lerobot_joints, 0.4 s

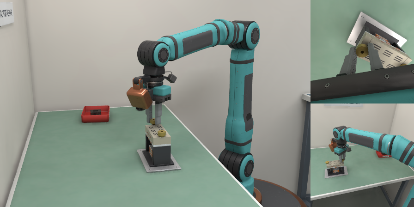R joints -38 -5 102 0 82 -8, 492 342 983, 0 0 -100, -73 69 0, 25. Camera 650 1530 1359, -13 -96 -26, -99 14 0
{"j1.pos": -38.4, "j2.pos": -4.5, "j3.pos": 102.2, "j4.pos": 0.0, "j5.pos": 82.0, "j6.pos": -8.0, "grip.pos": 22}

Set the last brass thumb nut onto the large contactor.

{"j1.pos": -38.5, "j2.pos": -4.6, "j3.pos": 102.5, "j4.pos": 0.0, "j5.pos": 81.8, "j6.pos": 54.1, "grip.pos": 0}
